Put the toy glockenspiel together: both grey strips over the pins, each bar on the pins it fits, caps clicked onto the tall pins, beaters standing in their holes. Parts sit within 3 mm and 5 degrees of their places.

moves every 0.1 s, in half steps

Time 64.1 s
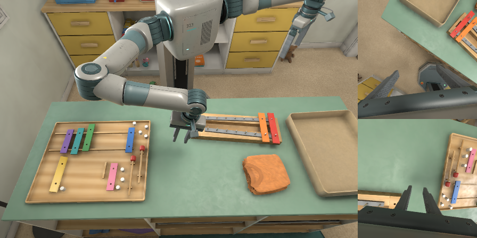C555 R494697358480598501402480505038e422619371 L628661462500600500427500432128e670619531

R359500468499498510500e406516540
R359502468499498510500e406516544
R361500471499498510500e410518547
R361500469500498508500e415522549
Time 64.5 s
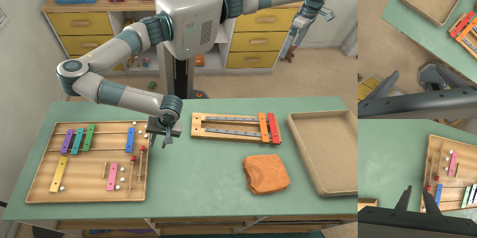C555 R470698353474597501403474504038e405622379 L628661462500600500427500432128e670619531

R361500469502498509500e421520550
R361500469499498510500
R361500469499498510500
R363500471499498510500
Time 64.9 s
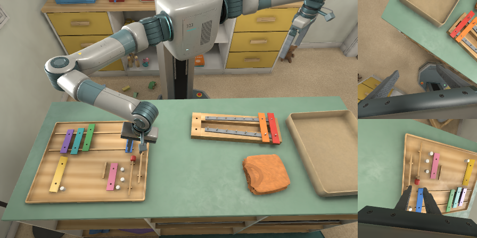C555 R446698347470595501405470502038e391626389 L628661462500600500427500432128e670619531

R361500471499498510500
R363500471499498510500
R375498473499500510500
R393498476500500508500
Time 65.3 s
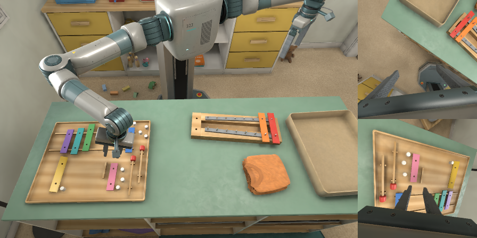C555 R420699341464593501407464501038e381631398 L628660462500600500427500432128e670619531

R420498481
R443498488498498506500
R468498495
R486498498
